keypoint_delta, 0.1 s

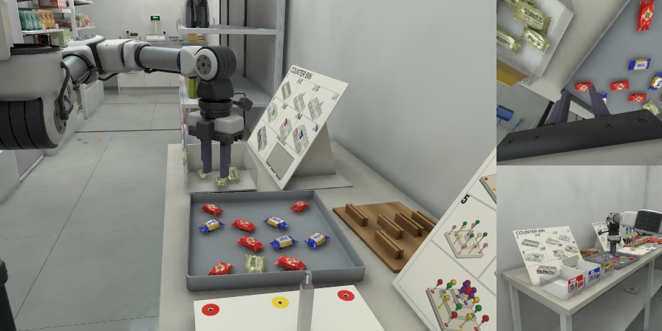R -64 302 789, -1 100 1, 84 1 -54, 35. Base. Camera 1247, 1 35 94, 100 -2 0

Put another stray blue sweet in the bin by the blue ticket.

R499506446503500503494500492
